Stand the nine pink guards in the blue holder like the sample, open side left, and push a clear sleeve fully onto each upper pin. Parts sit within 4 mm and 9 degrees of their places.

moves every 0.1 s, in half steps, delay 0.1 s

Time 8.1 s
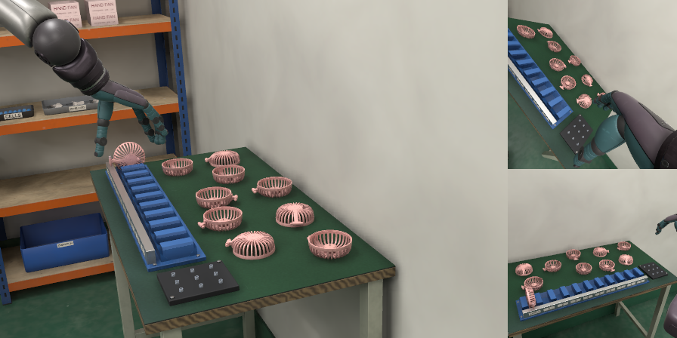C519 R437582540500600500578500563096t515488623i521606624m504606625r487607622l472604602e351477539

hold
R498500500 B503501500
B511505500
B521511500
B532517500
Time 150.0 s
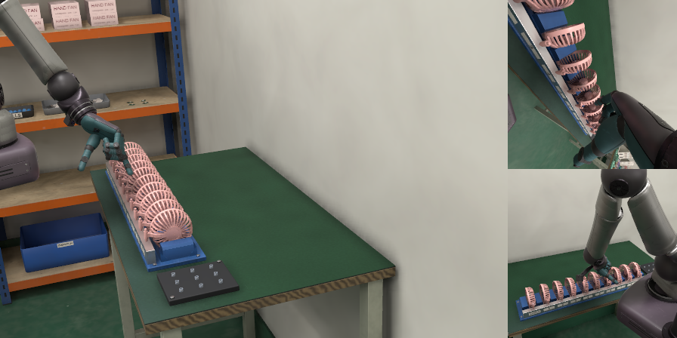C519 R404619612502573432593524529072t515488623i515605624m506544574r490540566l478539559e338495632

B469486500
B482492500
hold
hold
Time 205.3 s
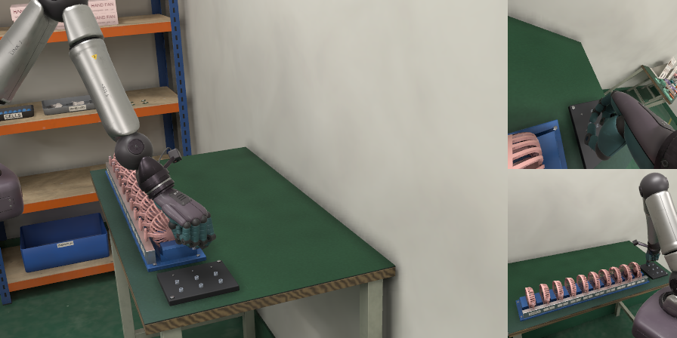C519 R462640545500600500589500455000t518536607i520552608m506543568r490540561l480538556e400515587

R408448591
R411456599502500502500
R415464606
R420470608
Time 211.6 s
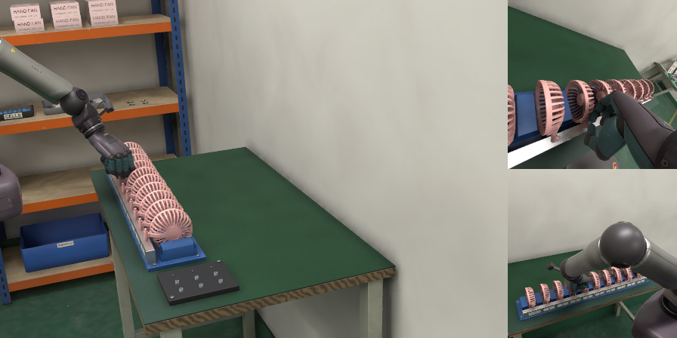C519 R404639653496600504589505455000t517535607i519552608m506543568r490540561l480538556e319528633

Rt500495501i500505500
Rt500492502i499511500m500500502r500500501l500500501
Rt500495500i498511500m500500504r500500502
Rt500501499i498509499m500500505r500500503
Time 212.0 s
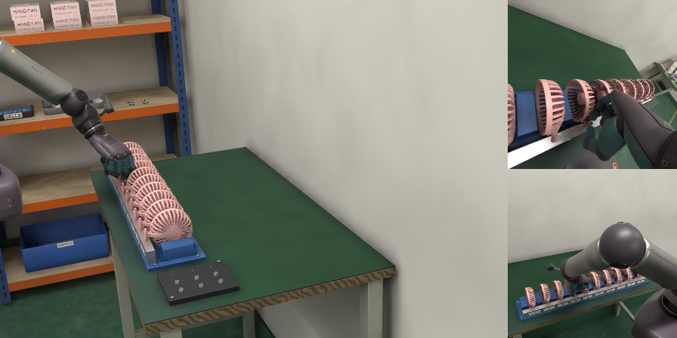C519 R404640653496600504589505455007t517529608i519559608m506543569r490540562l480538556e319529633

Rl500500501
Ri500499500m500500502r500500502l500500501
Ri500497501m500500501r500500502l500500501
R498490496m500500501l500500501
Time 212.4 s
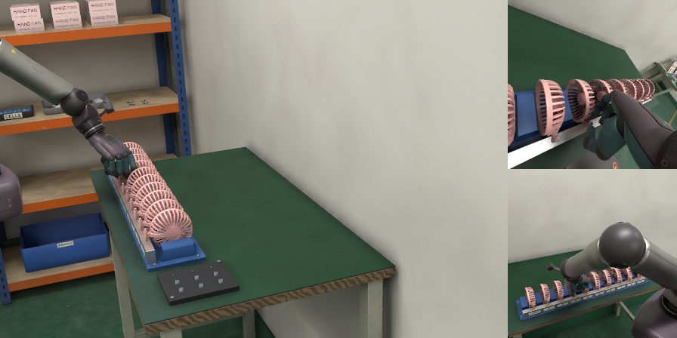C519 R404640653496600504589505455008t517531606i518565608m506543573r491540564l479538558e319529633

R495480491i500498500
R498468466l500501501
R504460424
R514460385
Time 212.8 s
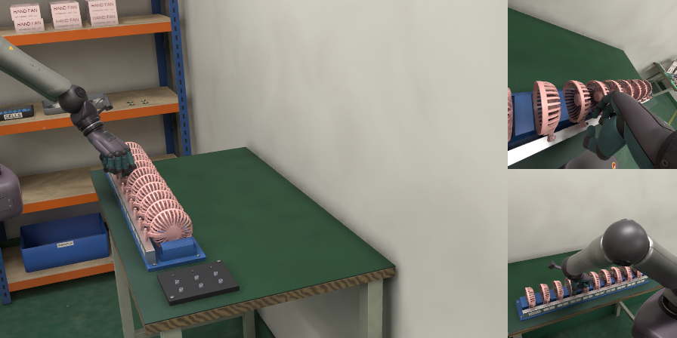C519 R403637651496600504589505455006t517532606i518562608m506543574r491540566l479539559e318527632

R526468362500500498500
R533478353498500498500
R540484349
R544488350
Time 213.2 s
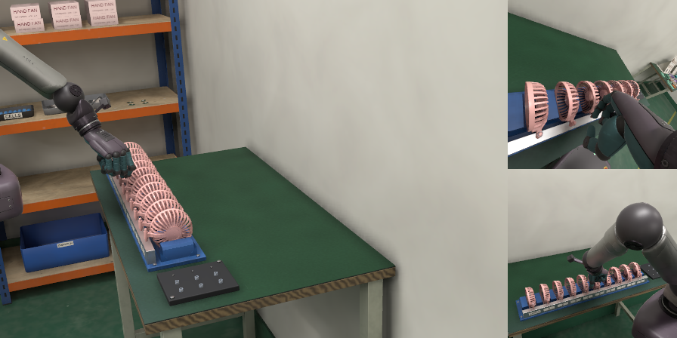C519 R408632630497600504589504455006t517532606i518562608m506543574r491540566l479539559e321518625

R548492350
R550494350498500498500
R550498350
R550500350
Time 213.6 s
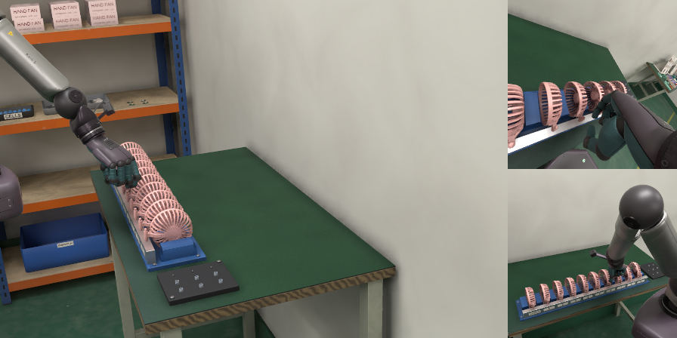C519 R416630606497600503589504456006t517532606i518562608m506543574r491540566l479539559e332512621

R552502353498500498500
R554504353
R555506355
R557510355498500498500e644492433
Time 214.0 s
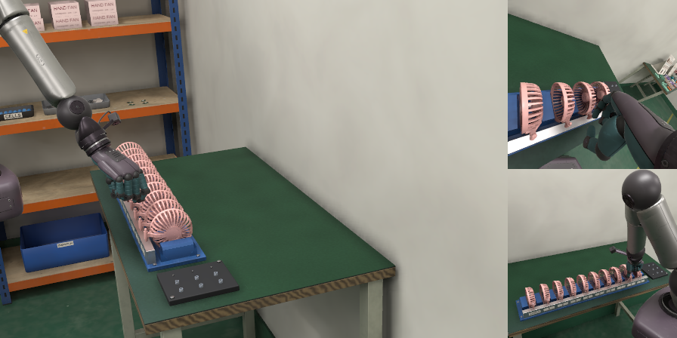C519 R424631583498600502590503456006t517532606i518562608m506543574r491540566l479539559e352507615

R559514355
R561518356498502498500
R563522358
R565526360
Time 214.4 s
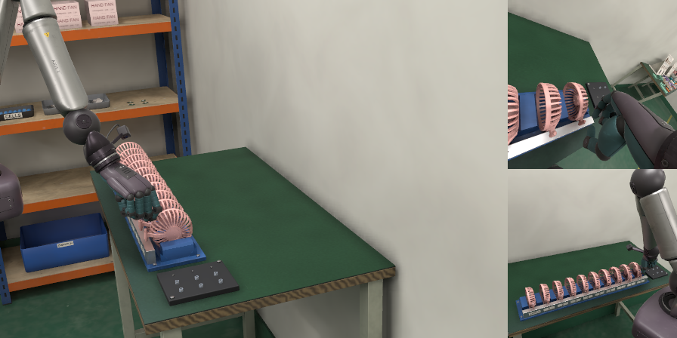C519 R435633560499600501590502456006t517532606i518562608m506543574r491540566l479539559e375506603

R567532362498500498500
R570544369e614550409
R573558379e613568419
R568568405
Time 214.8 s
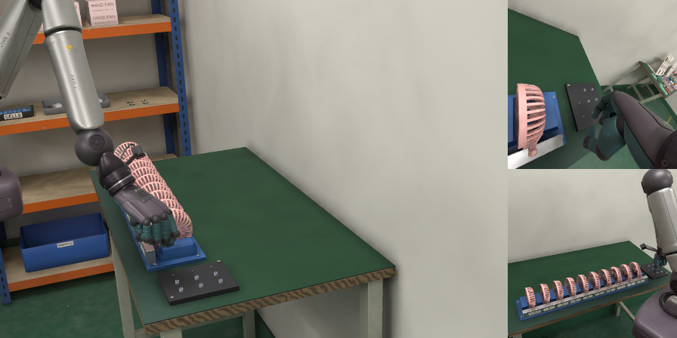C519 R446639539499600500590501456006t517532606i518562608m506543574r491540566l479539559e395510587

R555570437
R537562470
R519546488
R506528497
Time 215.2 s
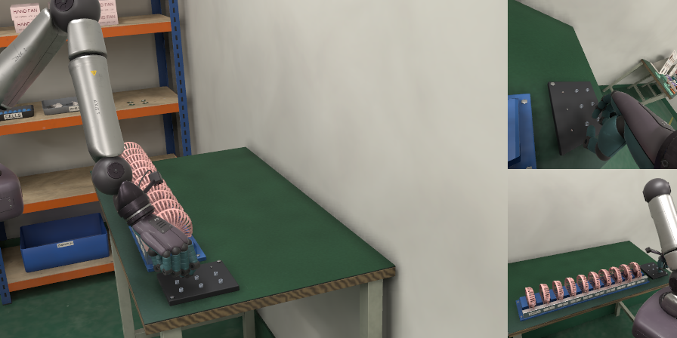C519 R455650529499600501590501456006t517532606i518562608m506543574r491540566l479539559e410522579

R500514498
hold
hold
hold
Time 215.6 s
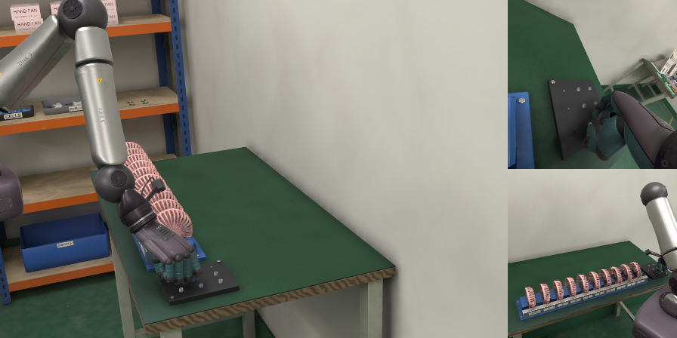C519 R456653528499600500590501455006t517532606i518562608m506543574r491540566l479539559e413526580

hold
hold
R498498502
R496500502
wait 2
R498498500
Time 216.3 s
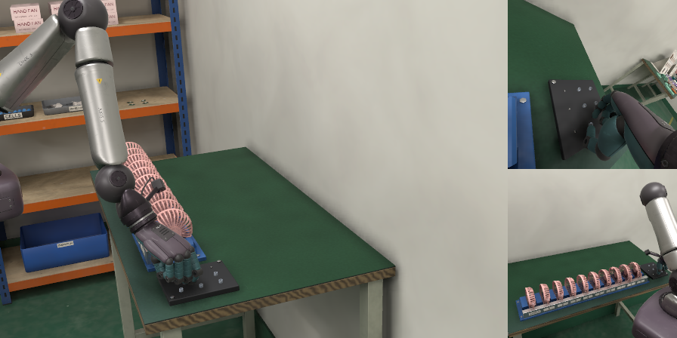C519 R456653529500600500590501455006t517532606i518562608m506543574r491540566l479539559e413526580

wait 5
Rt500504500i501495500
R498498500500500498500
Rt500504500i501495500
Ri500495500
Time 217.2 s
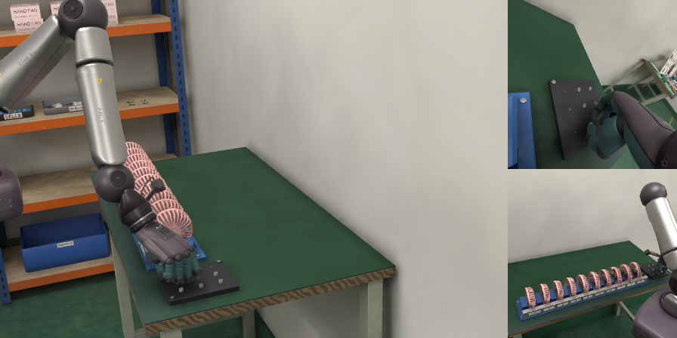C519 R456653529500600500590500455001t517535607i519558608m506543574r491540566l479539559e413526580

Rt500502500i500495500
Rt500497500i500495500
Rt500499499i500499499
Rt501501498i501498498m500500498r500500498l500500498
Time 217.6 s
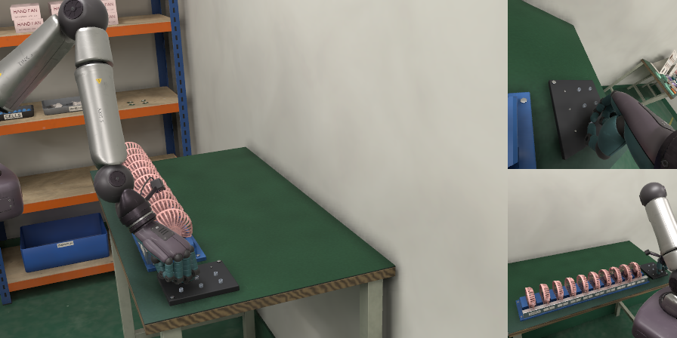C519 R456653529500600500590500456000t517535607i519553608m507543574r491540566l479539559e413526581

Rt501504498i501497498m500500497r500500497
Rm500500497l500500497
Rt500503499m500500497r500500497
Rm500500497r500500497l501501498
